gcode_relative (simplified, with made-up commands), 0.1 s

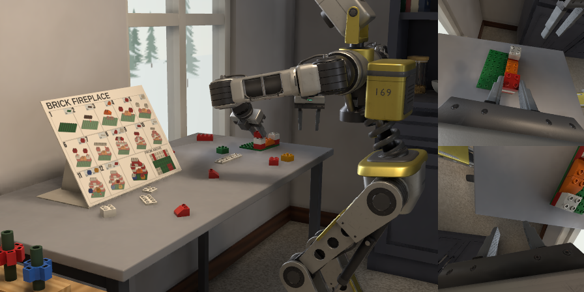R 290 -299 71, 0 0 -100, 94 35 0, 50. L 420 -132 67, -11 -71 -70, -99 16 0, 31. Base. Camera -439 1731 479, 47 -86 -22, -88 -48 0

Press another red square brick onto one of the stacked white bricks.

T2 G91 G1 X0.0 Y-0.2 Z-3.4 A0.0 B0.0 C0.0 S0.0
